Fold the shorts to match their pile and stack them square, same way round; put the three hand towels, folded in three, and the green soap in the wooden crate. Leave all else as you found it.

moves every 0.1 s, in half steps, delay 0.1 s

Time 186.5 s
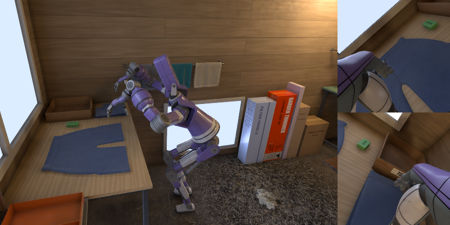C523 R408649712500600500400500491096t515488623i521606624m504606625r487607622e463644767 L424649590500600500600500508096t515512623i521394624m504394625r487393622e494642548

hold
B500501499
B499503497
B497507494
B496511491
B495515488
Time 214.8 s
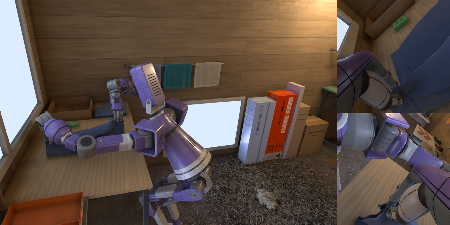C523 R428653582500600500528500404000t514536624i521550625m503550625r487547622e449633664 L327679553487599496536501407000t516464625i521448626m502450626r488453622e402654502

B525467500
B524469501
B522472501
B518477500
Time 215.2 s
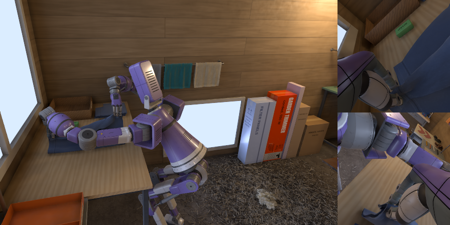C523 R423653600500600500528500404000t514536624i521550625m503550625r487547622e444633682 L322679571487599496536501407000t516464625i521448626m502450626r488453622e397654519

B512484500
B507490500
hold
hold
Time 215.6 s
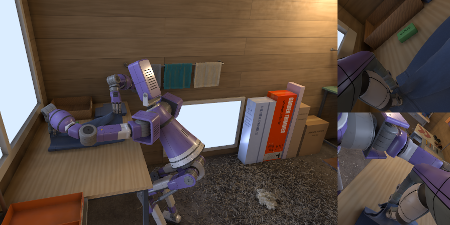C523 R420653610500600500528499404000t514536624i521550625m503550625r487547622e442633691 L320679581487599496536501407000t516464625i521448626m502450626r488453622e395654529

hold
hold
hold
hold
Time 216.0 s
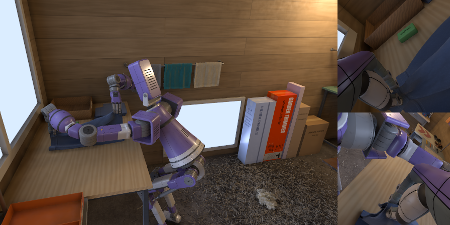C523 R420653609500600500528500404000t514536624i521550625m503550625r487547622e442633691 L320679580487599496536501407000t516464625i521448626m502450626r488453622e395654529

hold
hold
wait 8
R497502512496500499500 L499502504498500499500
R494506523492500498500 L498504508494500498500
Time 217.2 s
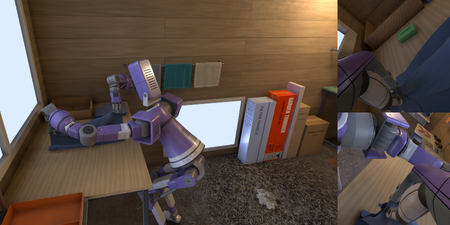C523 R420653610500600499528499404000t514536624i521550625m503550625r487547622e442634692 L320679580487599496536501407000t516464625i521448626m502450626r488453622e395654529

R490508530490500497500 L497504510492500498500
R489508532488500497500 L497504510492500498500
R489512534486500496500 L495506509490500497500
R490514539486502496500 L495508511490500497500
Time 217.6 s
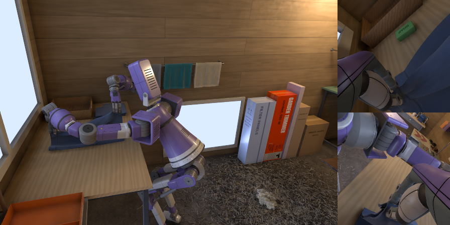C523 R419654615502600493528492404000t514536624i521550625m503550625r487547622e444639697 L319680582488599492536496407000t516464625i521448626m502450626r488453622e394653532

R489518543485502496500 L496510514490502497500
R487520540485500496500 L495510511488502497500
R487522540483500495500e521538528 L494510513488500497500
R487524540483500493500e524538527 L494512513488500499500
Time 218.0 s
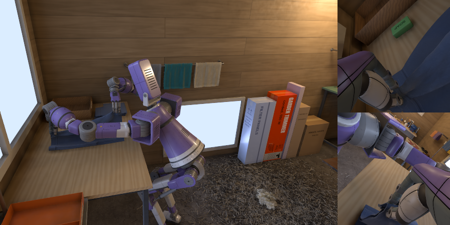C523 R416658623505598481527480406000t514536624i521550625m503550625r487547622e447648703 L318682584490598484535488407000t516464625i521448626m502450626r488453622e392652538

R489528541481500493500e524544525 L497512512488500499500
R487534542479500494500 L497512512488500499500
R487540542479500494500 L497514512486500496500
R487544540479500494500 L495516511486500496500
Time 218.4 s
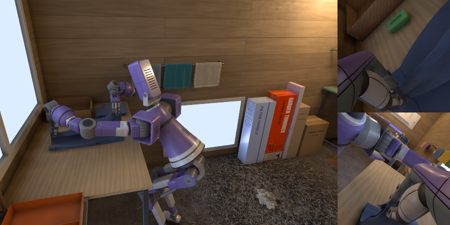C523 R413664632510594466526465410000t514536624i521550625m503550625r487547622e452657709 L317685587492597475535480409000t516464625i521448626m502450626r488453622e390651544

R490546537479500492500 L495516511488500499500
R492544531479500494500 L497516512488502499500
R492544529479500494500 L498514508488502499500
R493540525481500493500e515534504 L498512508490500499500
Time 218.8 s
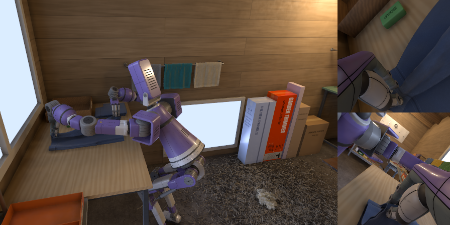C523 R411674639514586451524449417000t514536624i521550625m503550625r487547622e457669711 L317688589494594466534470411000t516465625i521448626m502451626r488453622e389650551

R492538523483500495500e514530502 L496514507490500499500
R494538521485500496500e511532499 L497514505490500497500
R495536517485500494500e509530496 L498512508490500497500
R496534515485500494500 L498512506490500499500
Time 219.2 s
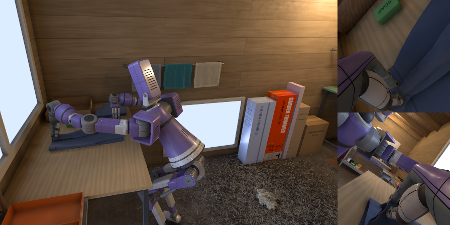C523 R410682644517578440522437425000t514536624i521550625m503550626r487547622e460677711 L316691590495591459534463413000t516465625i521448626m502451626r488453622e388650557

R497528512486500496500 L497508503492502500500
R497528510488500497500 L497510503492502498500
R498524508490500497500e503532488 L499508504494500498500
R498520506492500498500e503530488 L499508504494500500500
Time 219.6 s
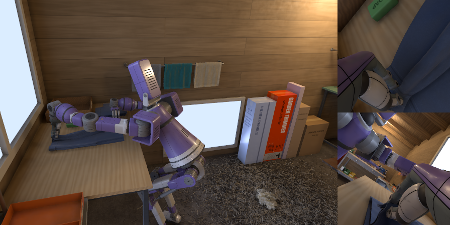C523 R409689646520570432519429432000t514537624i521550625m503550626r487547622e461683710 L316693591496588453533457416000t516465625i521448626m502451626r488453622e388650563

R499512502494500498500
hold
hold
hold
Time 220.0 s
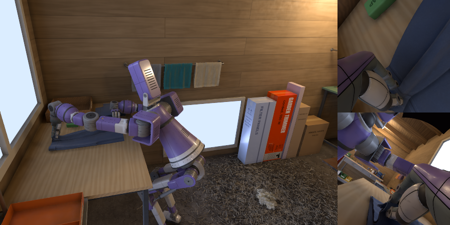C523 R409691647520567428518426436000t514537624i521550625m503550626r487547622e462687708 L316694591496587451533455417000t516465625i521448626m502451626r488453622e388650564

Rt504527488i498484493m502496497r499505501 L501500496t502469486i498516493m503506495r499495501
R501498498t502501499i500511502m500515501r498523503 L501498496t499496498i500492501m501487501r497479503
R501496496t501473501i500534501m500532501r498538502 L502498494t498526500i501469501m501465501r498461501
R501496496t501464500i499536500m501533500r499533500 L502498494t498536500i502467500m501466501r499466499
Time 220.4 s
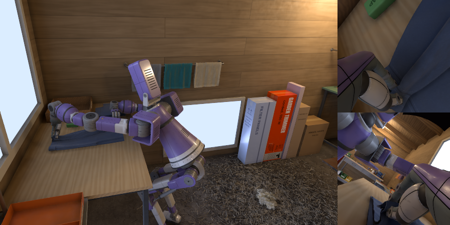C523 R409691647520567429518426436004t514538624i522555627m503558626r486561624e461687708 L316694591496587451533455417005t516463624i520442627m503443626r486440624e388650564

R501496498t501466500i499527498m501523499r502519498 L502498494t499535499i501474498m502476499r502480498
R501496498t500484499i499515498m501514499r502510498 L501498496t500516499i500485498m501486498r502489498
R501496496i500507499m500507499r502507498 L502496499t500504499i500493499
R501496496 L503496497r501496499
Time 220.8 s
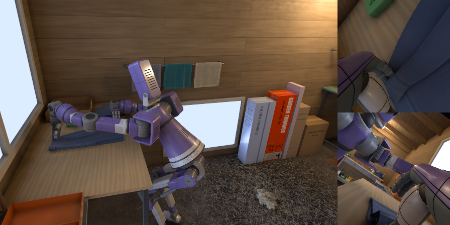C523 R409690646520567429519426436073t515501624i521590626m504589626r487589623e461687708 L316694590496587451533455417074t515499625i521410626m504411626r487410622e388650562

R501496496t500501500 L502498494m500499500
R501496498 L502498494
R501496498 L501498496
R501496496 L501498496
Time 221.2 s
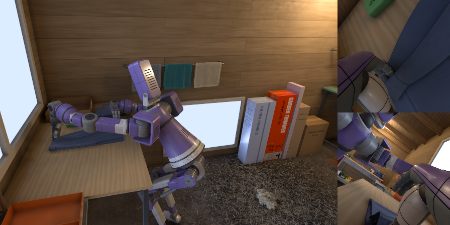C523 R409689646520567429518426436075t515502624i521591625m504592625r488592621e461687708 L316693589496587451533455417075t515498624i521408626m504408625r488408622e388650560

R501496496 L503498497
R501496496 L503498497
L502498494
R501498496 L502498494
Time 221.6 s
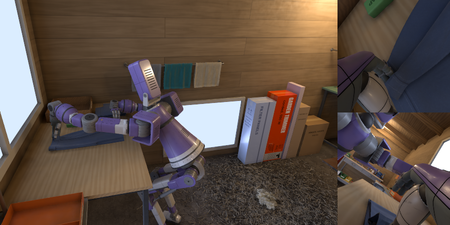C523 R409689645520567429518426436075t515502624i521591625m504592625r488592621e461686708 L317693588496587451533455417075t515498624i521408626m504408625r488408622e388650559

R501496496 L501498496
R501496498 L501496496
R501496498 L501496496
R501496496 L501498496
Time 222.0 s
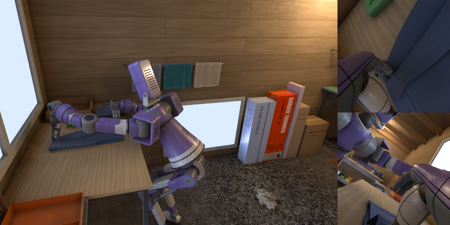C523 R410688644520567429518426436075t515502624i521591625m504592625r488592621e461686708 L317692587496587451533455417075t515498624i521408626m504408625r488408622e388650557

R501496496 L503498497
R501496496 L503498495
L502498494
R501498498 L501498496
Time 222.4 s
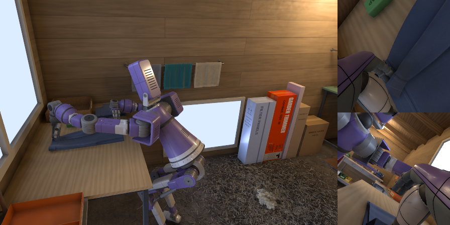C523 R410687643520567429518426436075t515502624i521591625m504592625r488592621e461686708 L318691586496587451533455417075t515498624i521408626m504408625r488408622e389650556

R501498498 L501498498
hold
hold
R498496501506500502500 L499496502504500499500
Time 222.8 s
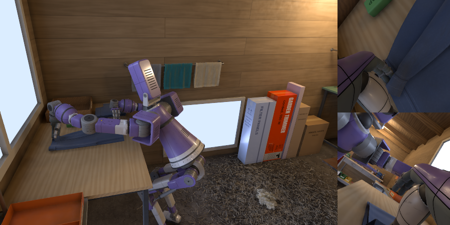C523 R410687643520567429518426436075t515502624i521591625m504592625r488592621e461686708 L318691585496587451533455417075t515498624i521408626m504408625r488408622e389650555

R495492503512500503500 L501492504510500501500
R495488503515500504500 L501488504512500501500
R496488501515500504500 L501488504512502501500
R494488500517500505500 L500488506514502502500
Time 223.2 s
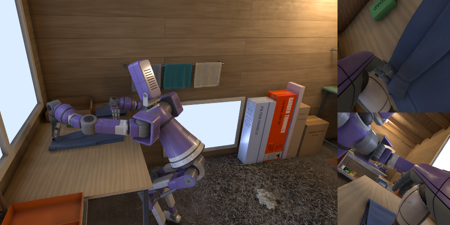C523 R409685644519573435520432429075t515502624i521591625m504592625r488592621e460683709 L318689586495590457533461414075t515498624i521408626m504408625r488408622e389650553

R494488498519500505500 L500488506516500502500
R494488498521500508500 L503488505518500503500
R492490498523500508500 L503490505518502503500
R491492495523500506500 L505492505518502503500
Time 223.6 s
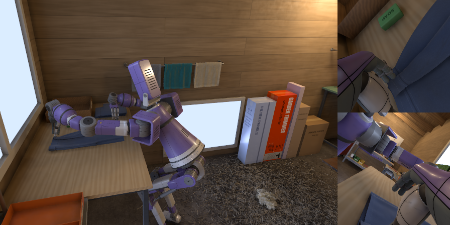C523 R407683644515583447523445420075t515502624i521591625m504592625r488592621e458678709 L318687588493595468533472410075t515498624i521408626m504408625r488408622e389651549

R491494494525500507500e486462498 L505494503520502501500e507506465
R492496490529500508500 L506496502522502504500
R493498486529500508500 L508498500522502504500
R491500481528500510500 L510502501522502504500
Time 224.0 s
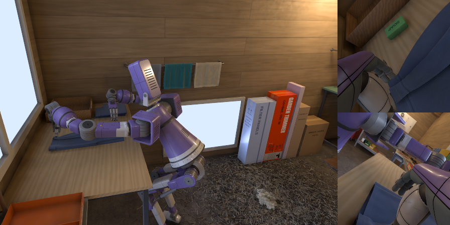C523 R406682643510593465526463411075t515502624i521591625m504592625r488592621e454670709 L319686590490598483532487406075t515498624i521408626m504408626r488408622e391653541

R490502475530500510500 L512502501522502504500
R492504467533500509500 L515504500522502504500
R493506465533500509500 L515504500521502506500
R493508463530500510500 L515504500521502506500
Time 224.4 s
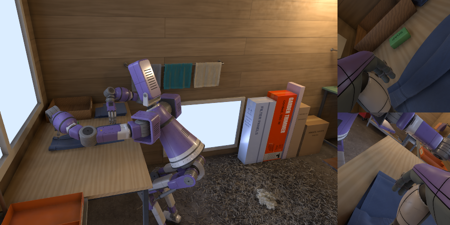C523 R403683638504599488527488405075t515502624i521591625m504592625r488592621e449663705 L322686590486599500530504405075t515498624i521408626m504408626r488408622e394657532

R493510463530500510500 L516504502522502504500
R495510465531500508500e475462471 L516506502522502504500
R494510467529500508500 L515506500522502504500
R494512469528500510500 L515506500520502503500
